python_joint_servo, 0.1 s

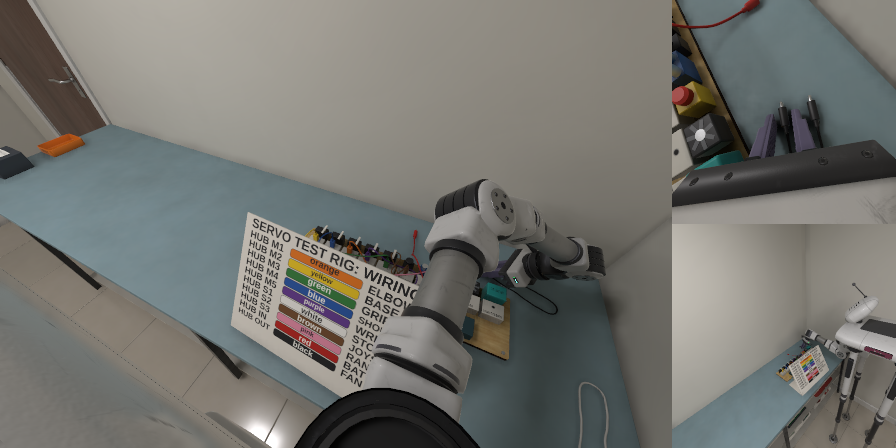R joints -1 99 127 72 95 86 -140, 825 -156 16, 22 58 -78, 94 -35 0, 23. Torso joints 669. Base. Camera 243 36 643, 63 31 -71, 44 -90 0
arm.servo_j([-0.013, 1.735, 2.225, 1.264, 1.652, 1.509, -2.444])
arm.gripper.move(0.023)
torso.move(0.669)
base.move(0.000, 0.000, 0.000)

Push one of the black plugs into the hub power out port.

arm.servo_j([-0.013, 1.736, 2.224, 1.264, 1.651, 1.510, -2.443])
arm.gripper.move(0.000)
